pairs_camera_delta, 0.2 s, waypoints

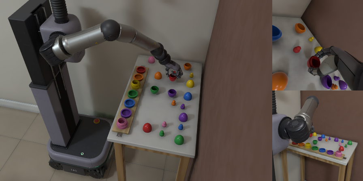R 201 -81 1405, 0 71 70, 99 9 -10, 38, tips 13 15 104, 20 65 105, 5 65 105, -8 34 53. Base. Camera 1796, 0 -72 -70

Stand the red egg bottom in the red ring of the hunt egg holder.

position x=-43 y=-39 z=-6 rotation rx=+0.0 ry=-5.0 rz=-4.9 grip=-15 thumb thumb_x=+0 thumb_y=+11 thumb_z=-2 index index_x=+0 index_y=-7 index_z=-1 middle middle_x=+0 middle_y=-7 middle_z=-1 ring ring_x=+0 ring_y=+0 ring_z=-1 | base forward=+0 left=+0 turn_left=+0.0
